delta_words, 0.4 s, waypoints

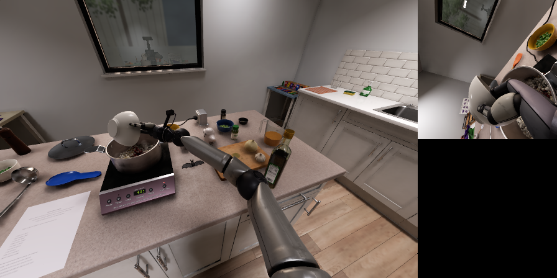R -297 270 475, -91 -34 -22, -36 43 83, 0, tips 13 32 102, 17 45 105, 4 41 102, -10 40 100. Base. Head -19 35. Camera 1465, 0 58 81, 100 0 0

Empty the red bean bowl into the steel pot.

R right 9 down 6 away 11 tipnear 7 tipleft 6t499532481i498477487m500489493r500499499 B500500500
